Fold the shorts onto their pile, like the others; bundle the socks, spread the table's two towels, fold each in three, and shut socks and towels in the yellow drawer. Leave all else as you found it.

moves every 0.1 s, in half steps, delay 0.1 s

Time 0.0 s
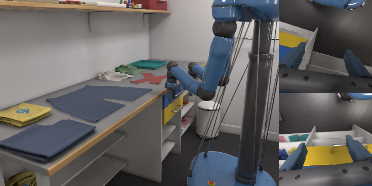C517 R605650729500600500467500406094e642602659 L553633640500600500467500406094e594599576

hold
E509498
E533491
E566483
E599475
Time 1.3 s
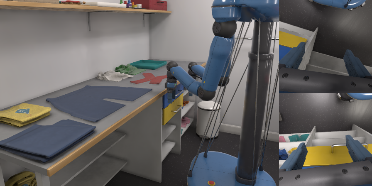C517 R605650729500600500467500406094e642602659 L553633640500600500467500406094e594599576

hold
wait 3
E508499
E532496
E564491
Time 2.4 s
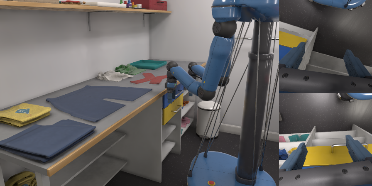C517 R605650729500600500467500406094e642602659 L553633640500600500467500406094e594599576

E563491
hold
hold
hold
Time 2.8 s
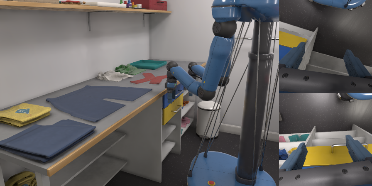C517 R605650729500600500467500406094e642602659 L553633640500600500467500406094e594599576

hold
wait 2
E499501
E486508
E459524
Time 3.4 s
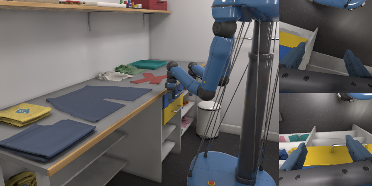C517 R605650729500600500467500406094e642602659 L553633640500600500467500406094e594599576

E425543
E398558
E385566
E390563
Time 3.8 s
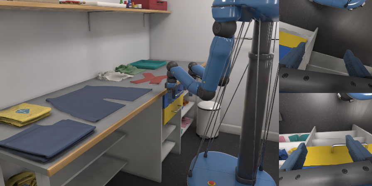C517 R605650729500600500467500406094e642602659 L553633640500600500467500406094e594599576

E413550
E447530
hold
hold
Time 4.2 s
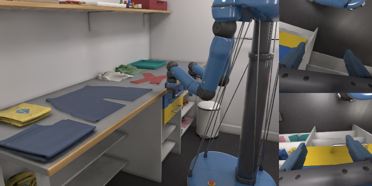C517 R605650729500600500467500406094e642602659 L553633640500600500467500406094e594599576

hold
hold
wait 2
E503499
E516494
